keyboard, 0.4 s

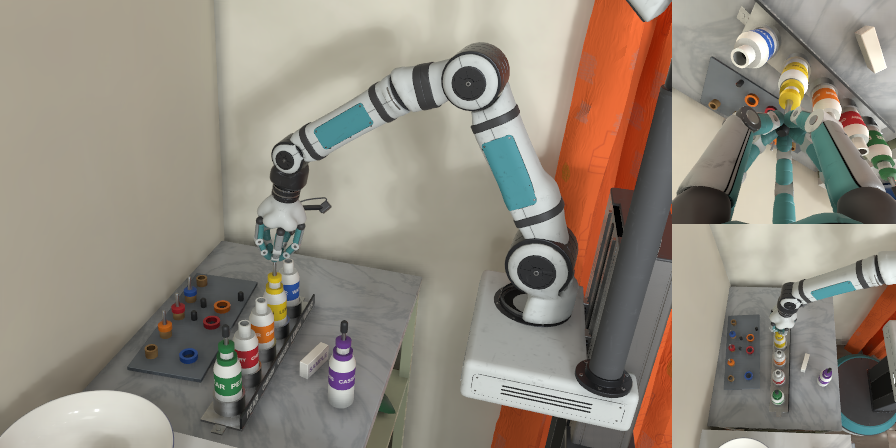R -108 773 1326, -16 98 9, -53 -1 -85, 8, tips 0 -13 147, 12 -3 147, 7 9 146, -7 10 147, -13 -4 146. Base. Camera 995, 2 46 89, 100 -4 0

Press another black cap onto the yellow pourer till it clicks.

> d1 f14 x8
